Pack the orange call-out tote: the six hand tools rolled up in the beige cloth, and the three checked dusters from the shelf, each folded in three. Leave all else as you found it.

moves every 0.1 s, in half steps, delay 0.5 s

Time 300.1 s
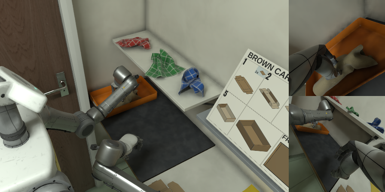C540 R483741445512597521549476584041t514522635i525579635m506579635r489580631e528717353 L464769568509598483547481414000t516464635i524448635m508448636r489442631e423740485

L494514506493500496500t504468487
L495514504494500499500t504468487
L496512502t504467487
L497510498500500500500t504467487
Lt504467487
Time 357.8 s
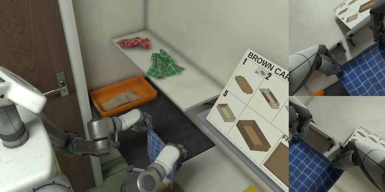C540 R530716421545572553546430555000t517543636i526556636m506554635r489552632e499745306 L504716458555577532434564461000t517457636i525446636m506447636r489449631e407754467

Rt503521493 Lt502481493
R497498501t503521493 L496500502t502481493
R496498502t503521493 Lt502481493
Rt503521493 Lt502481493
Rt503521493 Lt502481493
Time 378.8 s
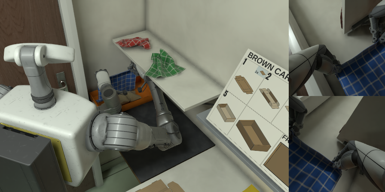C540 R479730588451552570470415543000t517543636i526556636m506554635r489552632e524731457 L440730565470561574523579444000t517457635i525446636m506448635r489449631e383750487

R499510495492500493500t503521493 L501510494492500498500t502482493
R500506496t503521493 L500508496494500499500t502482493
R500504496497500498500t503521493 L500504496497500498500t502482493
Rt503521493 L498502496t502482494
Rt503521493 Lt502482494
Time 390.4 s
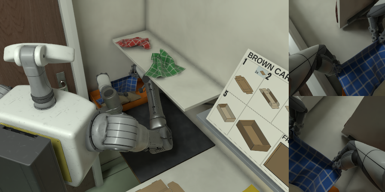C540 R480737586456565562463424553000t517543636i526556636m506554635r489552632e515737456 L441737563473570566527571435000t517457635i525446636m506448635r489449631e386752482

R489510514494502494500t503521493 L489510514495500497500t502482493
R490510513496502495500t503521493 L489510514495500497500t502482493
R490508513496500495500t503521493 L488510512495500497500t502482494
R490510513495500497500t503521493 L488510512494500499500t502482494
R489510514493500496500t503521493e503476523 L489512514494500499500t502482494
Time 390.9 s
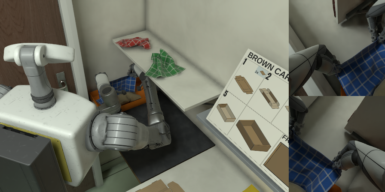C540 R478740591459570558459429557000t517543636i526556636m506554635r489552632e513734462 L438740568474574562528567432000t517457635i525445636m506448636r489449631e384751484

R489510514494500494500t503521493e507474523 L489512514495500497500t502482494
R492510514496500495500t503521493e501476522 L489512514495500497500t502482494
R490510513495500497500t503521493 L490512513495500497500t502482493
R490512513493500496500t503521493 L490510513495500497500t502482493
R491512511494500494500t503521493 L488512512493500496500t502482493
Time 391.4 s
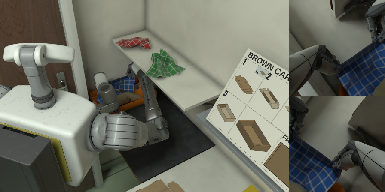C540 R475744594461574555457433561000t517543636i526556636m506554635r489552632e510732465 L436744571476577558529563428000t517457635i525445636m506448636r489449631e383751484

R492512509494502494500t503521493 L491512511494500499500t502482494
R492510509496502495500t503521493 L492512509494500499500t502482494
R493510508496500495500t503521493 L493512508495500497500t502482494e495496509
R495512504494500494500t503521493 L495512504497500498500t502482494e490494513
R495512504493500496500t503521493 L495512504497500498500t502482493e489494514
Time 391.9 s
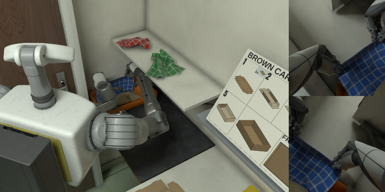C540 R473748599464579550454439564000t517543636i526556636m506554635r489552632e510726471 L433748576478582554531558425000t517457635i525445636m506448636r489449631e382751485

R496512502493500496500t503521493 L495514504495500497500t502482493e489494514
R496512502494500494500t503521493 L496514502t502482493e490496513
R499512502496500495500t503521493 L497514501497500498500t502482494
R497510501496500495500t503521493 L497512501496500500500t502482494
R498510499495500497500t503521493 L497510501496500500500t502482494
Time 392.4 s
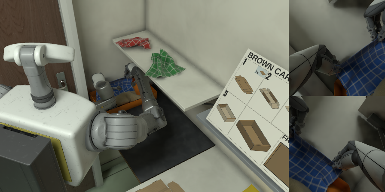C540 R471752601467583546452444568000t517543636i526556636m506554635r489552632e507723475 L432752578479584550532554422000t517457635i525445636m506448636r489449631e380750487

R498506499497500498500t503521493 L498506499t502482493
Rt503521493 Lt502482493
Rt503521493 Lt502482493
Rt503521493 Lt502482494
Rt503521493 Lt502482494
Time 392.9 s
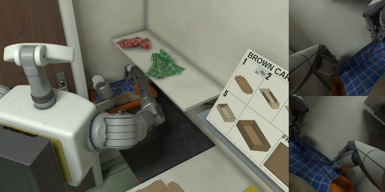C540 R471756602470586542450449570000t517543636i526556636m506554635r489552632e505721477 L431756579480586547533551420000t517457635i525445636m506448636r489449631e379750488

Rt503521493 Lt502482494
Rt503521493 Lt502482494
Rt503521493 Lt502482493
Rt503521493 Lt502482493
Rt503521493 Lt502482493
Rt503521493 Lt502482494
Rt503521493 Lt502482494
Rt503521493 Lt502482494
Rt503521493 Lt502482493
Rt503521493 Lt502482493
Rt503521493 Lt502482493
Rt503521493 Lt502482494
Rt503521493 Lt502482494
Rt503521493 Lt502482494
Rt503521493 Lt502482493
Rt503521493 Lt502482493
Rt503521493 Lt502482493
Rt503521493 Lt502482494
Rt503521493 Lt502482494
Rt503521493 Lt502482494
Rt503521493 Lt502482493
Rt503521493 Lt502482493
Rt503521493 Lt502482493
Rt503521493 Lt502482494
Rt503521493 Lt502482494
Rt503521493 Lt502482494
Rt503521493 Lt502482493
Rt503521493 Lt502482493
Rt503521493 Lt502482493
Rt503521493 Lt502482494
Rt503521493 Lt502482494
Rt503521493 Lt502482494e514504485
Rt503521493 Lt502482493e529510471
Rt503521493 Lt502482493e527510474
Rt503521493 Lt502482493
Rt503521493 Lt502482494
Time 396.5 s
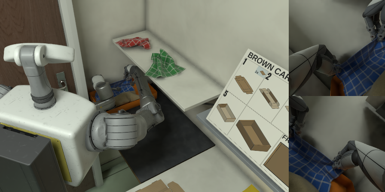C540 R471757602471587541450450571000t517543636i526556636m506554635r489552632e505720478 L431757579480587546533550420000t517457635i525445636m506448636r489449631e379750488

Rt503521493 Lt502482494
Rt503521493 Lt502482494
Rt503521493 Lt502482493
R499494497t503521493 L499496497t502482493
R500488496505500503500t503521493 L499488497504500500500t502482493
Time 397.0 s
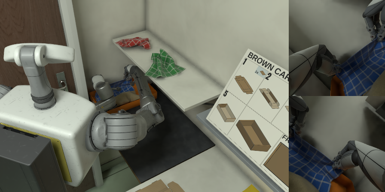C540 R471757602471587541450450571000t517543636i526556636m506554635r489552632e505720478 L431757579480587546533550420000t517457635i525445636m506448636r489449631e383752483

R501480494509500505500t503521493 L500480496508500502500t502482494e489494514
R502476492510500506500t503521493 L501476494510500503500t502482494e482490522
R501472494512500507500t503521493 L500472496511500504500t502482494e485490521
R501470494514500511500t503521493 L500470496511500504500t502482494
R504470493514500511500t503521493 L500468496511500504500t502482493
R504466493514500511500t503521493 L501468494513500505500t502482493
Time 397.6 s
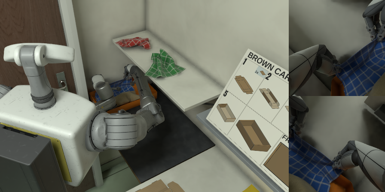C540 R471755602470585543451448570000t517543636i526556636m506554635r489552632e505720477 L431755579480586548533552421000t517457635i525445636m506448636r489449631e383752483

R502466492514500511500t503521493 L501468494515500507500t502482493
R501468494516500512500t503521493 L499468495513500505500t502482494
R501468494516500512500t503521493 L499468495513500505500t502482494
R500468496516500512500t503521493 L500468496513500505500t502482494
R501470494516500512500t503521493 L500468496513500505500t502482494
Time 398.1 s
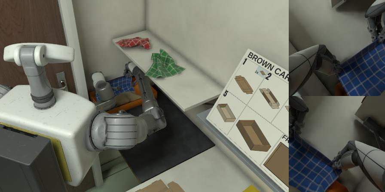C540 R471748602463577552455436563000t517543636i526556636m506554635r489552632e507724474 L432748579477579557530561427000t517457635i525445636m506448636r489449631e380750487

R501470494516500512500t503521493 L500470496513500505500t502482493
R500468496518500513500t503521493 L500468496513500505500t502482493
R500468496518500513500t503521493 L499468497513500505500t502482493e491490518
R499470495518500513500t503521493 L499468497513500505500t502482494
R500472496516500512500t503521493 L498470496513500505500t502482494
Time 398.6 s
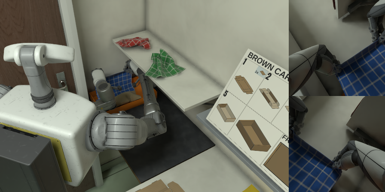C540 R471738601455563564464422552000t517543636i526556636m506554635r489552632e508728470 L432738578473569567527572436000t517457635i525445636m506448636r489449631e379749489

R500472496514498511500t503521493 L499472495512500507500t502482494
R500472496514498508500t503521493 L500474496510500506500t502482494
R499474497512500507500t503521493 L499476497508500502500t502482494
R499476497509500508500t503521493 L499478497506500501500t502482494
R499476497508500507500t503521493 L499478497506500501500t502482494
